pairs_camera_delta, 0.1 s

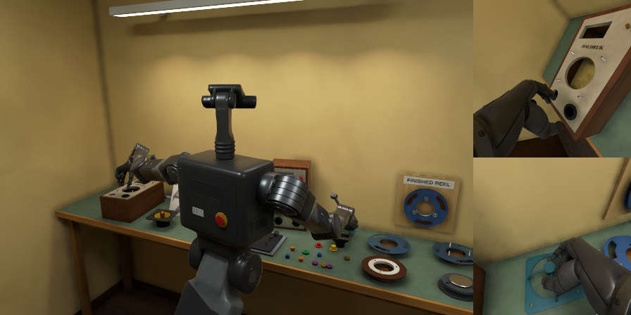R 501 330 1769, -27 60 76, 90 -14 42, 26, tips 15 18 124, 15 75 125, 6 44 74, -10 40 66, -21 39 59. L -597 147 1949, -18 98 2, 75 15 -64, 48, tips 15 -15 124, 24 -78 126, 6 -78 125, -10 -40 66, -22 -39 60. Base. Camera 836, -2 -96 -26

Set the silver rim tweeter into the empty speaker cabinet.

R: position x=-1 y=+0 z=+0 rotation rx=+0.0 ry=+0.1 rz=+0.0 grip=+1 thumb thumb_x=+0 thumb_y=+0 thumb_z=+0 index index_x=+0 index_y=+0 index_z=+0 middle middle_x=+0 middle_y=+0 middle_z=+0 ring ring_x=+0 ring_y=+0 ring_z=+0 little little_x=+0 little_y=+0 little_z=+0 | L: position x=+0 y=+0 z=+0 thumb thumb_x=+0 thumb_y=+0 thumb_z=+0 index index_x=+0 index_y=+0 index_z=+0 middle middle_x=+0 middle_y=+0 middle_z=+0 little little_x=+0 little_y=+0 little_z=+0
